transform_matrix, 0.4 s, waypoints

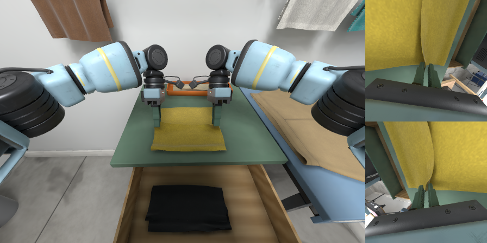R 553 -121 839, -49 -1 -87, 87 2 -49, 11. L 550 90 839, -47 0 -88, -88 0 47, 11. Base. Head 0 45. Camera 241 0 1154, 71 0 -71, 0 -100 0
right matrix: -0.017 0.871 -0.491 0.553 1.000 0.017 -0.006 -0.121 0.003 -0.491 -0.871 0.839; gripper: 0.011
left matrix: 0.000 -0.881 -0.472 0.550 -1.000 0.003 -0.005 0.090 0.006 0.472 -0.881 0.839; gripper: 0.011
base: 0.000 0.000 0.000
head: -0.002 0.785

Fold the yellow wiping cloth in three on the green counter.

right matrix: -0.018 0.871 -0.492 0.561 1.000 0.017 -0.007 -0.121 0.003 -0.492 -0.871 0.856
left matrix: 0.000 -0.881 -0.473 0.558 -1.000 0.003 -0.005 0.090 0.006 0.473 -0.881 0.858
head: -0.003 0.783
